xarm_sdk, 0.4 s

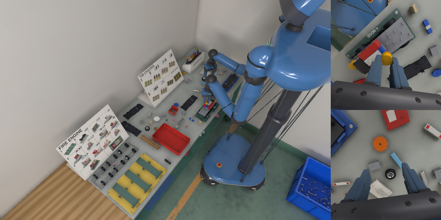R 503 -196 97, 0 1 -100, 51 86 0, 65. L 360 92 123, 0 1 -100, 77 64 0, 20. Base. Camera -78 1191 1444, 38 -50 -78, -80 -60 0
right.set_servo_cartesian([502.5, -195.6, 97.1, 179.8, -0.4, 149.5])
right.set_gripper_position(591)
left.set_servo_cartesian([359.5, 92.4, 123.5, 179.8, -0.3, 130.0])
left.set_gripper_position(183)
base.move(0.0, 0.0, 0.0)

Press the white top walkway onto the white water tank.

right.set_servo_cartesian([566.8, -266.7, 89.5, 180.1, 0.0, 172.2])
left.set_servo_cartesian([366.2, -0.9, 121.1, 180.1, 0.0, 130.0])
left.set_gripper_position(0)
base.move(0.0, -0.2, 0.0)
